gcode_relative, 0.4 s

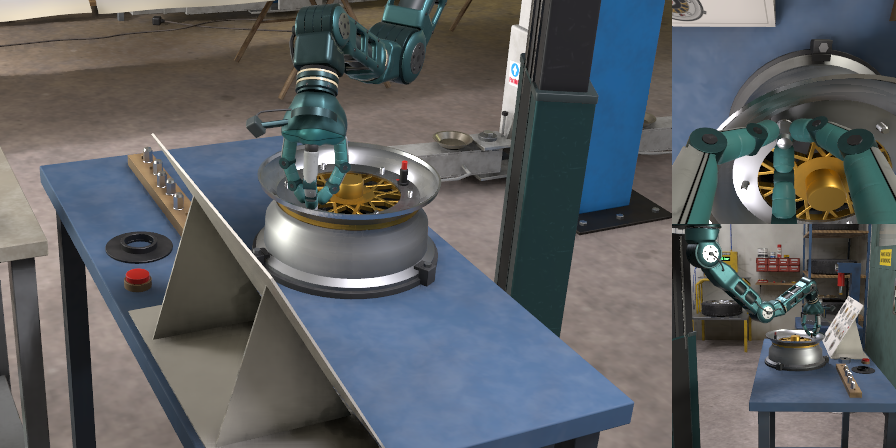R 310 513 133, -1 0 -100, -6 -100 0, 12, tips 0 -14 151, 13 7 152, -12 7 152. Base. Camera 264 2001 813, 1 -90 -44, -100 -3 4

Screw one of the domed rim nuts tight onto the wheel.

G91 G1 X0.3 Y-0.6 Z0.8 A-0.3 B-0.1 C47.2 S8.4
M100 (thumb) 0.0 0.9 -0.2
M100 (index) -2.3 -1.2 -1.2
M100 (middle) 2.5 -1.4 -1.5
